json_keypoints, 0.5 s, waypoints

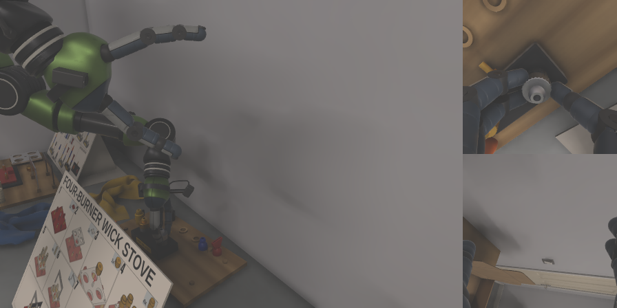R 650 -272 471, 97 -8 -24, 24 -2 97, 126, tips 0 -75 146, 12 74 147, -12 74 147. L 597 35 65, 0 -3 -100, -23 -97 3, 19, tips 0 17 145, 12 -20 146, -12 -18 146. Base. Camera 632 -698 562, 17 91 -37, 98 -19 0
{"right": {"points": [534.3, -261.8, 499.2, 633.2, -270.7, 399.8, 667.7, -273.2, 541.7], "thumb": [0.0, -74.9, 145.6], "index": [11.5, 73.7, 146.7], "middle": [-11.5, 73.7, 146.7]}, "left": {"points": [597.3, 38.6, 185.4, 593.0, 15.9, 66.0, 601.9, 53.7, 64.8], "thumb": [0.0, 17.0, 145.0], "index": [11.5, -19.5, 145.9], "middle": [-11.5, -18.2, 146.0]}, "base": [0.0, 0.0, 0.000]}

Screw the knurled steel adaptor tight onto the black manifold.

{"right": {"points": [534.9, -262.1, 499.2, 633.6, -271.0, 399.6, 668.4, -273.4, 541.5], "thumb": [0.0, -74.8, 145.6], "index": [11.5, 73.6, 146.8], "middle": [-11.5, 73.6, 146.8]}, "left": {"points": [599.2, 38.5, 184.0, 589.4, 25.5, 64.5, 603.5, 45.0, 63.7], "thumb": [0.0, 6.5, 141.5], "index": [11.5, -9.9, 142.8], "middle": [-11.5, -10.1, 143.2]}, "base": [0.2, 0.1, 0.000]}
